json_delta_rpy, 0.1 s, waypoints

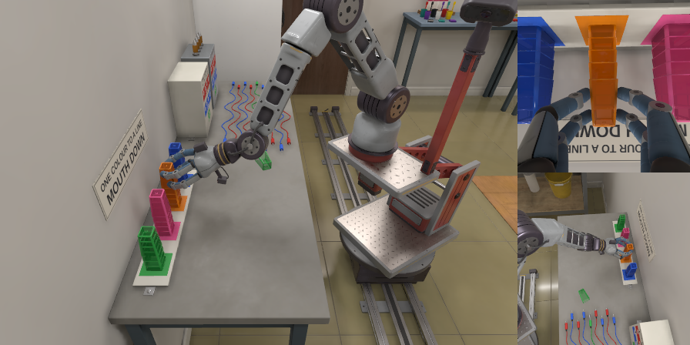R 1007 -81 125, 80 -46 -39, 49 87 -1, 34, tips 18 -25 147, 18 26 147, -18 23 146, -18 -23 146. Base. Camera 1152 667 680, -39 -69 -61, -87 50 0

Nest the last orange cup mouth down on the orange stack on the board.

{"arm": {"position": {"x": -0.6, "y": 0.2, "z": -6.2}, "rotation": {"roll": 0.2, "pitch": -0.6, "yaw": 0.0}, "grip": 0.16, "thumb": {"thumb_x": -0.2, "thumb_y": 5.1, "thumb_z": -1.1}, "index": {"index_x": -1.0, "index_y": -6.0, "index_z": -1.0}, "middle": {"middle_x": -1.0, "middle_y": -5.0, "middle_z": -1.0}, "ring": {"ring_x": -1.0, "ring_y": 6.0, "ring_z": -2.0}}, "base": {"forward": -0.1, "left": -0.2, "turn_left": 0.0}}
